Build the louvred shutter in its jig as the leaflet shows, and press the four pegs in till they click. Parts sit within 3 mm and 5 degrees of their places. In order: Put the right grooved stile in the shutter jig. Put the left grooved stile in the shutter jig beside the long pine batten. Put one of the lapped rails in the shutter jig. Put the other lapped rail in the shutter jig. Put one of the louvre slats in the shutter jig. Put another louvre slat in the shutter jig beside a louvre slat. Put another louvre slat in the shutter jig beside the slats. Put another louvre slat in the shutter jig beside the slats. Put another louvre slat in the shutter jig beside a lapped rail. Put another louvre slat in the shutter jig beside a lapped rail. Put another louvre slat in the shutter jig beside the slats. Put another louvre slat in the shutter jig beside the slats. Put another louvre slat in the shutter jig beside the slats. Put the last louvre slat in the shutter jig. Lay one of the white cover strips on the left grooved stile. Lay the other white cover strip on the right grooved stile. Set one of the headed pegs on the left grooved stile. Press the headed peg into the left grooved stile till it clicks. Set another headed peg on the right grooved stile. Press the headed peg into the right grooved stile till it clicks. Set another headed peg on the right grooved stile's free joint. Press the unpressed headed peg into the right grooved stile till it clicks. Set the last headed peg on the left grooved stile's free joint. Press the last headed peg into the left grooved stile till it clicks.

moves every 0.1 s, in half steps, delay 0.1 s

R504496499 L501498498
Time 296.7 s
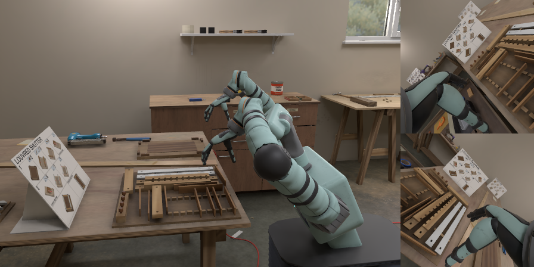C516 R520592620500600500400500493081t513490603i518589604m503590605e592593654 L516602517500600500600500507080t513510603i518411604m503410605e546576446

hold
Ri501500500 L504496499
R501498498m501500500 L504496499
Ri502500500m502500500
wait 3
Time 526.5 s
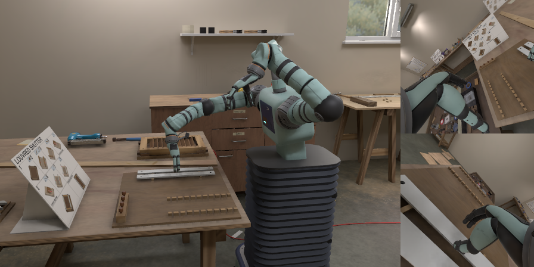C516 R473647613500600500513500401039t513513604i520565605m505565605e509593694 L537561550500600500589500545080t513510603i518411604m503410605e606558520

hold
hold
R503496503
R504496505
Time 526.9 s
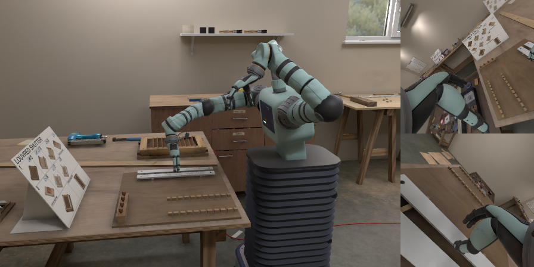C516 R472647613500600500513500401039t513513604i520565605m505565605e509593695 L536561550500600500589500545080t513510603i518411604m503410605e606558520

hold
hold
hold
R507510502
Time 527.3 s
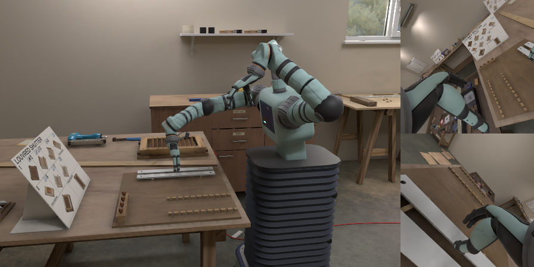C516 R473647614500600500513500401039t513513604i520565605m505565605e509593695 L537561549500600500589500545080t513510603i518411604m503410605e606558520

R511524503
R509530504
R505528503
R502516501
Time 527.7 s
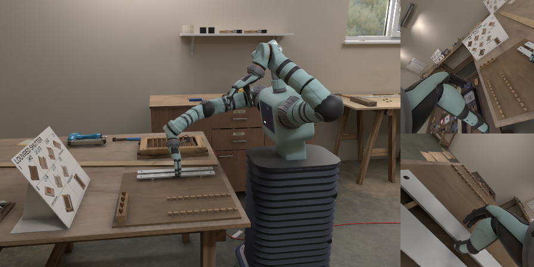C516 R474653614500600500513500401039t513513604i520565605m505565605e509596695 L537561549500600500589500545080t513510603i518411604m503410605e606558520

R502502501
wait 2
Rt500503500i500497500m500498500
Rt500505500i500495500m500495500
Rt500505500i500495500
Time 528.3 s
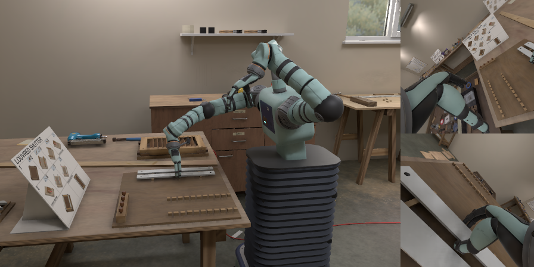C516 R474655614500600500513500401038t513514604i520564605m505565605e510597695 L537561549500600500589500545080t513510603i518411604m503410605e606558520

Rt500505500i500495500m500495500
Rt500501500i500499500m500499500
Rt500506499i499498499m500498499
Rt501512498i499496499m500496499
Rt501514497i499494499m500494498
R503494503
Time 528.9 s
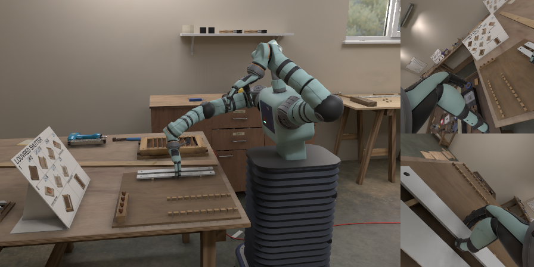C516 R474655614500600500513500401030t513518604i520561605m505561605e510597695 L536561549500600500589500545080t513510603i518411604m503410605e606558520

R503480503t501513497i499492499m500493498
R502462501
R502446501
R504432505
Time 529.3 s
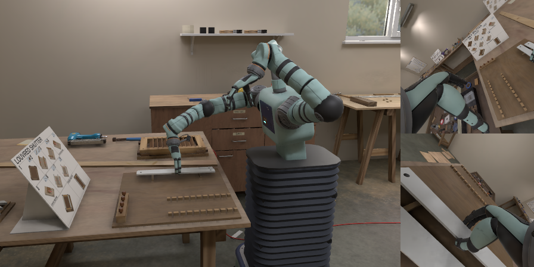C516 R474651614500600500513500401029t513519604i520560606m506560605e509595696 L536561549500600500589500545080t513510603i518411604m503410605e606558520

R500408516e491446519
R497398534e491440534
R492428577499500498500e494462568
R489466617e499486600
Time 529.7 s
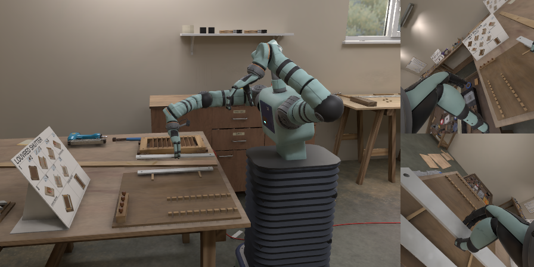C516 R473633617499600500513500401029t513518604i520560606m506560605e507584702 L536561549500600500589500545080t513510603i518411604m503410605e606558520

R486488637e508498610
R485498639e516504603
R485498639e522504595
R486498637e529504589
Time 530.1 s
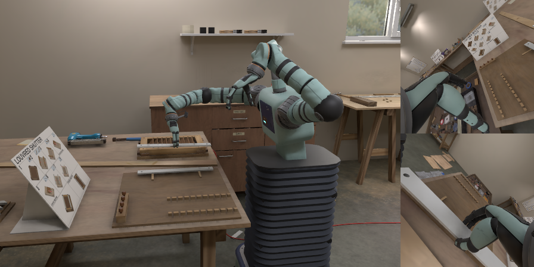C516 R470629648499600500513500401029t513518604i520560606m506560605e509582726 L536561550500600500589500545080t513510603i518411604m503410605e606558520

R486498637e533502580
R486500637e534502571
R488510628e533506559
R489522611e527512544
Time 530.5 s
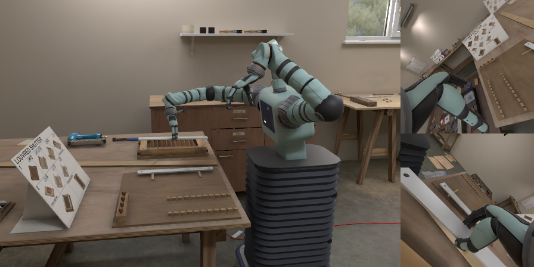C516 R467629674500600500513500401029t513518604i520560606m506560605e516582745 L537561550500600500589500545080t513510603i518411604m503410605e606558520

R493540579e518520526
R496554545e507528509
R499552519e502526499
R502540506
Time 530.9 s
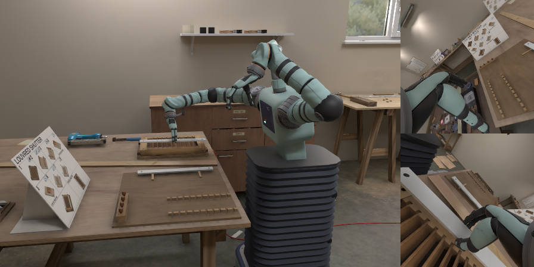C516 R465639692500600500513500401029t513518604i520560606m506560605e521586752 L536561550500600500589500545080t513510603i518411604m503410605e606558520

R502520501
hold
hold
hold
hold
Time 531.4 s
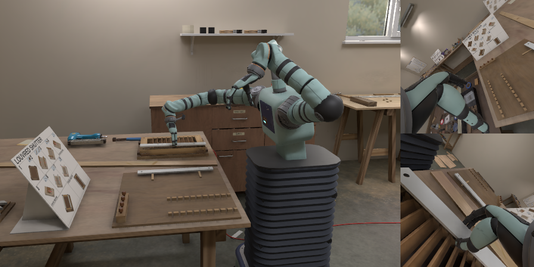C516 R465643692500600500513500401029t513518604i520560606m506560605e521589752 L536561550500600500589500545080t513510603i518411604m503410605e606558520

hold
hold
R501496498
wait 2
R502498501
hold
R500500500
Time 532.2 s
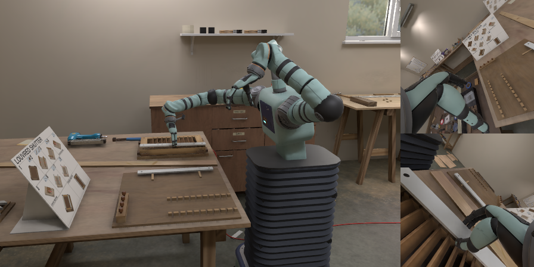C516 R465643692500600500513500401029t513518604i520560606m506560605e521589752 L536561550500600500589500545080t513510603i518411604m503410605e606558520

R499508498498500499500
R499512498497500497500
R500510500
R502506501
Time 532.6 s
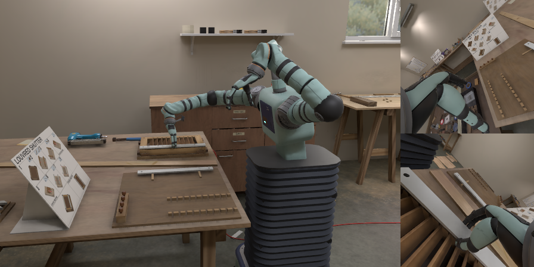C516 R464645692502600499513499401029t513518604i520560606m506560605e520590750 L537561550500600500589500545080t513510603i518411604m503410605e606558520

R502502501
hold
hold
hold
Rt500510498i500495499m499495499
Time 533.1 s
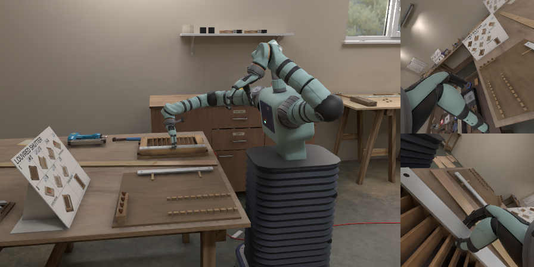C516 R464647692502600499513499401029t513518604i520560606m506560605e520591750 L537561550500600500589500545080t513510603i518411604m503410605e606558520

Rt500503500i500498500m500498500
Rt500499500i500501500m500501500
Rt500499500i500501500m500501500
Rt500498500i500502500m500502500
Rt500498500i500502500m500502500
R502498501t500496500i500504500m500504500
Ri500504500
hold
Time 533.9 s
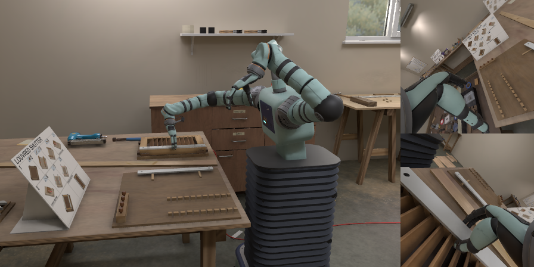C516 R464647692502600499513499401038t512514605i520565606m506565605e520591750 L536561550500600500589500545080t513510603i518411604m503410605e606558520

hold
R502494499
R502482499
R502466501
R502446501
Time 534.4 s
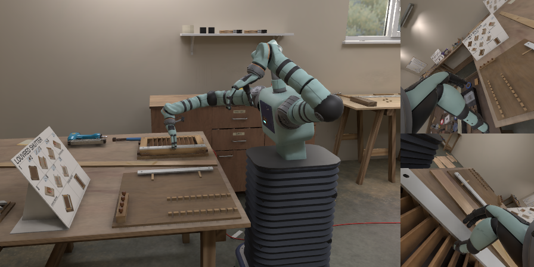C516 R464645692502600499513499401041t512512605i520566606m506566605e520591750 L536561550500600500589500545080t513510603i518411604m503410605e606558520

R502430493
R507434459
R510446418
R513468390e469482446
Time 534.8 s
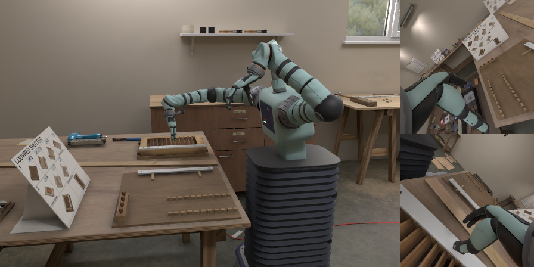C516 R465633688502600499513499401041t512512605i520566606m506566605e519585750 L537561550500600500589500545080t513510603i518411604m503410605e606558520

R516488377501500502500
R517496373
R517498373
R517498373
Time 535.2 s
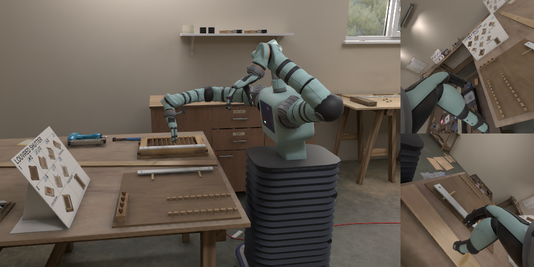C516 R467629665501600500513500401041t512512605i520566606m506566605e512582736 L536561550500600500589500545080t513510603i518411604m503410605e606558520

R517500375501500502500e477498403
R515516390e485506409
R513538411e493522423
R508560446
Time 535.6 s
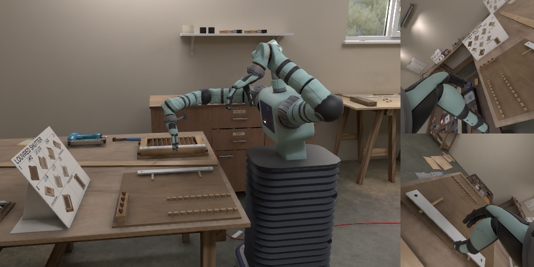C516 R470631635501600501513501401041t512512605i520566606m506566605e507583716 L537561549500600500589500545080t513510603i518411604m503410605e606558520

R504570476
R503562495
R502542501499500502500
R503520503
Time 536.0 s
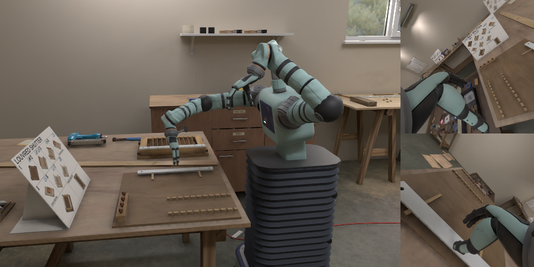C516 R471645627501600501513500401041t512512605i520566606m506566605e507591708 L536561550500600500589500545080t513510603i518411604m503410605e606558520

hold
hold
hold
hold
